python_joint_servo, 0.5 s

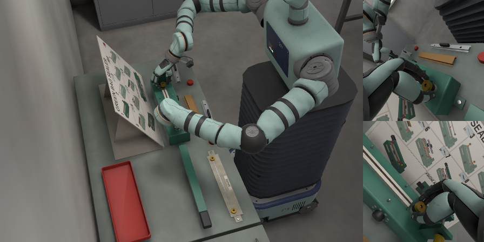R joints 63 56 -55 117 70 -94 95, 518 -146 89, -1 1 -100, 100 9 -1, 26, tips 13 20 104, 17 59 105, 4 58 105. L joints 78 43 -64 76 140 -89 -46, 519 78 89, 0 0 -100, 41 91 0, 26, tips 12 -20 104, 18 -58 106, 3 -59 105. Torso joints 214. Base. Camera 743 1011 1245, -16 -62 -76, -96 28 -3
right.servo_j([1.098, 0.972, -0.963, 2.039, 1.230, -1.649, 1.661])
right.gripper.move(0.026)
right.move_thumb(0.013, 0.020, 0.104)
right.move_index(0.017, 0.059, 0.105)
right.move_middle(0.004, 0.058, 0.105)
left.servo_j([1.360, 0.752, -1.113, 1.331, 2.445, -1.557, -0.802])
left.gripper.move(0.026)
left.move_thumb(0.012, -0.020, 0.104)
left.move_index(0.018, -0.058, 0.106)
left.move_middle(0.003, -0.059, 0.105)
torso.move(0.214)
base.move(0.000, 0.000, 0.000)

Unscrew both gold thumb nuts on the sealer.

right.servo_j([1.273, 0.803, -1.121, 1.933, 1.573, -2.325, 2.722])
right.gripper.move(0.027)
right.move_thumb(0.012, 0.020, 0.104)
left.servo_j([1.485, 0.514, -1.167, 0.962, 2.764, -2.195, -1.165])
left.gripper.move(0.025)
left.move_thumb(0.012, -0.021, 0.104)
left.move_middle(0.003, -0.058, 0.105)
